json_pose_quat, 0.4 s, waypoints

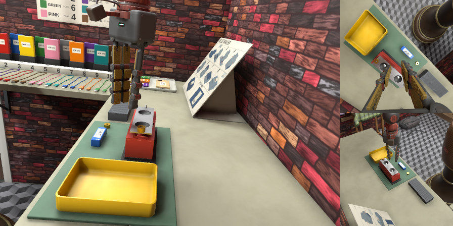R 647 115 127, -1 0 -100, -93 38 1, 32. Camera 884 -328 286, -27 90 -35, 94 33 12
{"arm": {"position": [0.647, 0.115, 0.127], "rotation": [0.006, 0.558, -0.830, -0.004], "gripper": 0.032}}

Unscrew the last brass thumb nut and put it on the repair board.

{"arm": {"position": [0.702, 0.075, 0.131], "rotation": [0.002, 0.343, -0.939, -0.001]}}
